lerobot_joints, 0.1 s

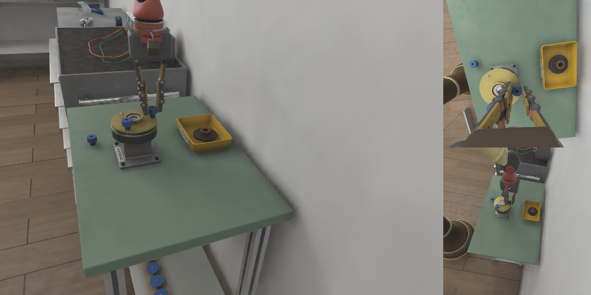R joints -21 37 27 69 0 46 -75, 675 255 143, 0 0 -100, 99 12 0, 22. Torso joints 407. Camera 662 -508 507, 22 81 -54, 97 -21 9
{"j1.pos": -21.5, "j2.pos": 37.3, "j3.pos": 26.6, "j4.pos": 69.3, "j5.pos": 0.1, "j6.pos": 46.3, "j7.pos": -75.4, "grip.pos": 17, "t1.pos": 406.9}

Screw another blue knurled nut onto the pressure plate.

{"j1.pos": -21.3, "j2.pos": 37.4, "j3.pos": 26.6, "j4.pos": 69.2, "j5.pos": 0.6, "j6.pos": 46.3, "j7.pos": -47.9, "grip.pos": 0, "t1.pos": 406.9}
